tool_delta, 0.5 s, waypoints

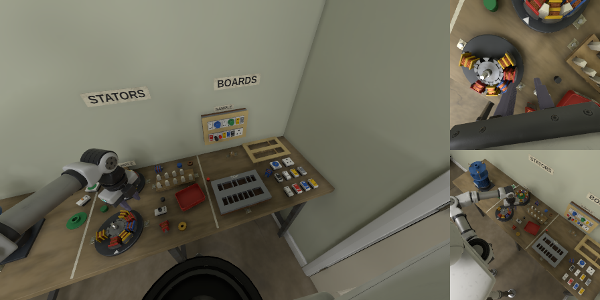R -345 542 297, -1 100 0, 33 0 94, 34. Base. Camera 640, 0 68 73, 100 0 0

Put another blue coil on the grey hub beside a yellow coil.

R388592500499499596500 B500500500
